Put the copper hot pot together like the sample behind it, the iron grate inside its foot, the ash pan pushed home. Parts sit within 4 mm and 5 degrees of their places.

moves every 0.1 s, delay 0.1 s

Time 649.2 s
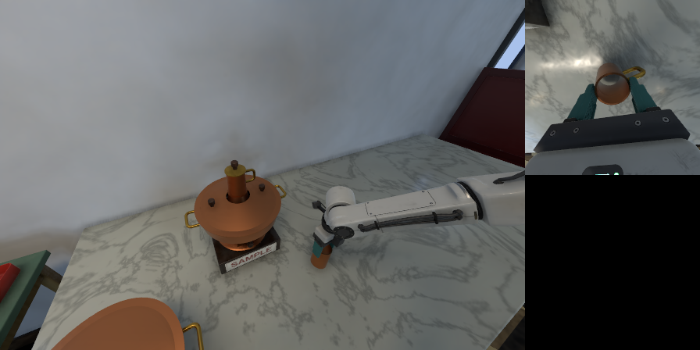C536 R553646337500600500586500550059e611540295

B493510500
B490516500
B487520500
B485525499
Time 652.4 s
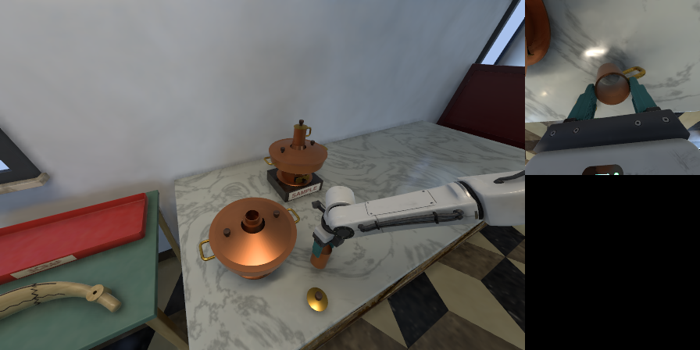C536 R552645336500600500586500550059e611539295

R472475469500503500500
R471474463500504499500
R471474461500504500500
R470474461500505500500
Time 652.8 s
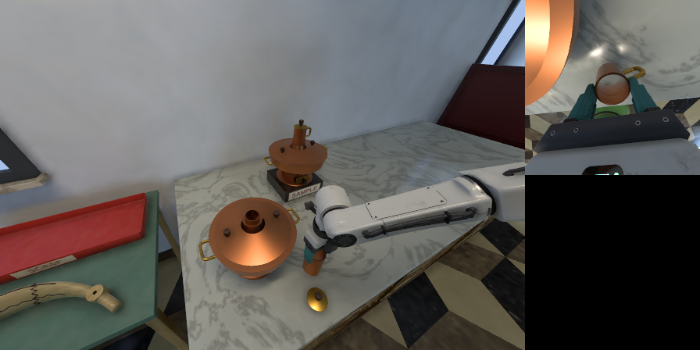C536 R541635325501600501588499547059e610535296

R471473462500506500500
R469472463500506499500e485488511
R469470466500506499500e479486513
R467468471500506499500e475484515
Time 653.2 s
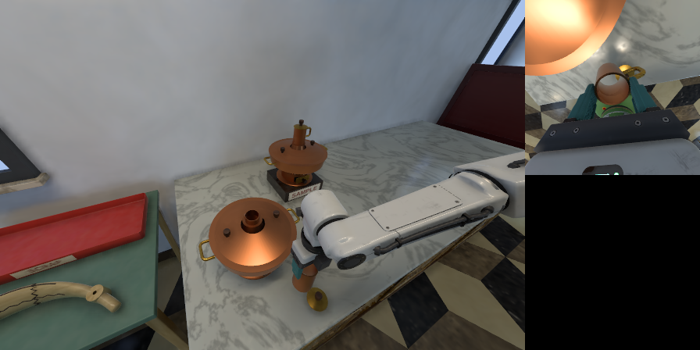C536 R528624309501600501592498539059e606531298

R466465476500507500500
R464462485500507500500
R464461496500507499500
R466462511500506499500
